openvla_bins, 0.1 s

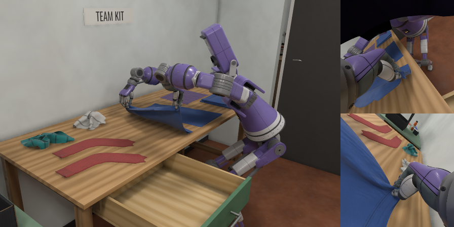R -269 -45 1865, -3 94 35, -62 26 -74, 2, tips 16 31 124, 21 47 125, 5 48 125, -13 47 122. L 35 -35 1553, -3 94 34, -61 25 -75, 0, tips 15 -43 124, 20 -56 126, 4 -54 124, -13 -50 122. Base. Camera 1491, 3 -94 -35

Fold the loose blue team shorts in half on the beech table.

129 125 129 128 127 128 0 128 128 128 128 128 128 128 128 128 128 128 128 133 120 132 130 126 129 0 128 128 128 128 128 128 128 128 128 128 128 128 128 128 128
